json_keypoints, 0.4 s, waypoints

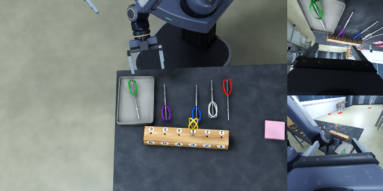R 406 -46 342, 29 93 -24, 95 -30 0, 110. L 477 174 153, 54 55 -64, -72 70 0, 109. Camera 1190 859 1786, -33 -34 -88, -60 80 -8
{"right": {"points": [370.8, -156.9, 370.3, 343.9, -26.3, 341.5, 467.9, -65.3, 341.8]}, "left": {"points": [412.4, 108.1, 230.1, 430.5, 219.0, 153.0, 523.1, 129.0, 153.5]}}

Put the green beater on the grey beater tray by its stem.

{"done": true}
